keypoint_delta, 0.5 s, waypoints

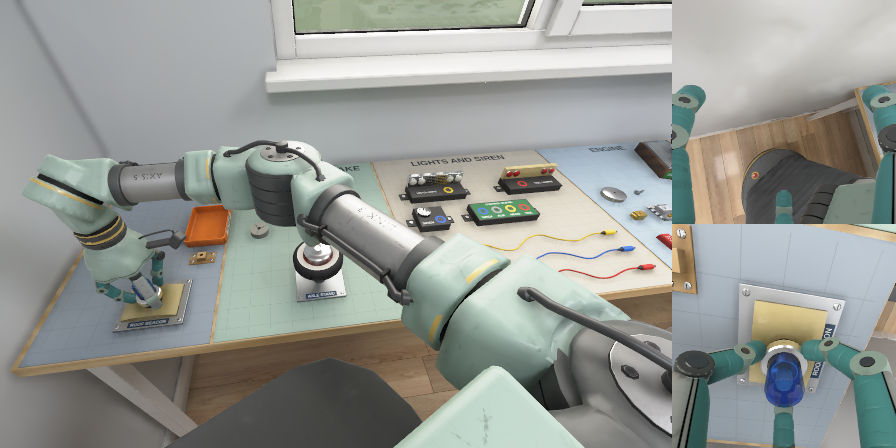R -342 487 324, 0 100 0, -23 0 -97, 36, tips 0 -26 146, 23 13 146, -23 13 146. L -333 116 -275, -57 78 25, -32 -49 81, 142, tips 0 82 147, 71 -41 147, -71 -41 147. Base. Head -33 44. Camera 525, 0 69 72, 100 0 0

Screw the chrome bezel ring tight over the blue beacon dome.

R500499499528501452471501550t500510496i487494494m513492494 L500500500500500500500500500 B500500500
